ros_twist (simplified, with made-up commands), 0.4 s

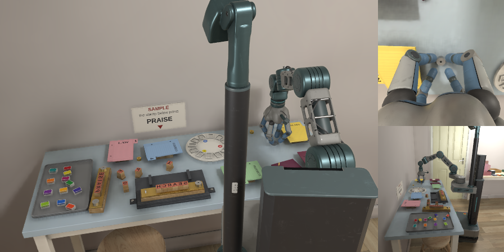R 611 -30 36, 0 0 -100, 50 87 0, 35, tips 0 -27 157, 27 0 158, 0 27 158, -27 0 158. Base. Camera -758 192 920, 85 9 -52, 8 -100 -4

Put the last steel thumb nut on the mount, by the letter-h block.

twist: {linear: {x: 0.000, y: 0.001, z: -0.038}, angular: {x: 0.00, y: 0.00, z: 0.00}}
gripper: {position: 0.035}
thumb: {thumb_x: 0.000, thumb_y: 0.000, thumb_z: 0.000}
index: {index_x: 0.000, index_y: 0.000, index_z: 0.000}
middle: {middle_x: 0.000, middle_y: 0.000, middle_z: 0.000}
ring: {ring_x: 0.000, ring_y: 0.000, ring_z: 0.000}
cmd_vel: {linear: {x: 0.000, y: 0.000}, angular: {z: 0.000}}
